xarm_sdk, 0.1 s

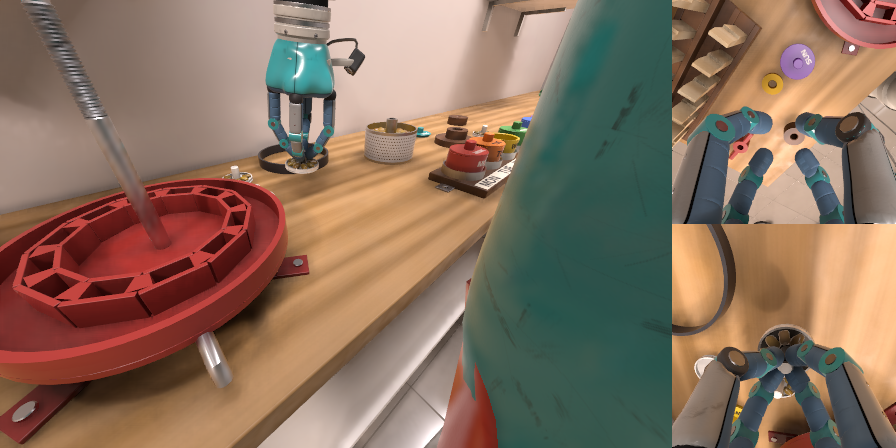R 376 -321 66, 14 -2 -99, -53 84 -9, 6, tips 0 -9 123, 11 0 123, 0 10 123, -9 0 123. L 382 83 190, 0 0 -100, -33 -94 0, 30, tips 0 21 123, 21 0 123, 0 -22 123, -22 0 123. Base. Head -54 34. Camera 130 -71 173, 49 -66 -56, -80 -59 0
right.set_servo_cartesian([375.9, -321.0, 66.4, -174.6, 6.2, -147.1])
right.set_gripper_position(44)
right.move_thumb(0.0, -9.4, 122.7)
right.move_index(11.0, 0.0, 123.2)
right.move_middle(0.0, 10.5, 123.3)
right.move_ring(-9.1, 0.0, 122.8)
left.set_servo_cartesian([382.0, 82.9, 189.8, 180.0, 0.1, -19.1])
left.set_gripper_position(199)
left.move_thumb(0.0, 21.1, 123.0)
left.move_index(21.2, 0.0, 123.0)
left.move_middle(0.0, -21.8, 123.4)
left.move_ring(-21.8, 0.0, 122.9)
base.move(0.0, 0.0, 0.0)
head.move(-53.6, 34.4)

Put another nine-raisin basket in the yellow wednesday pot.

right.set_servo_cartesian([337.9, -359.5, 71.1, -174.8, 6.0, -147.0])
right.set_gripper_position(0)
right.move_thumb(0.0, 0.7, 116.3)
right.move_index(-5.5, 0.0, 113.3)
right.move_middle(0.0, -6.6, 113.2)
right.move_ring(6.6, 0.0, 113.0)
left.set_servo_cartesian([381.8, 82.9, 189.9, 180.0, 0.1, -19.1])
left.set_gripper_position(197)
left.move_thumb(0.0, 20.5, 122.5)
left.move_index(21.0, 0.0, 122.8)
left.move_middle(0.0, -22.5, 122.9)
left.move_ring(-21.9, 0.0, 122.9)
base.move(-0.1, 0.0, 0.0)
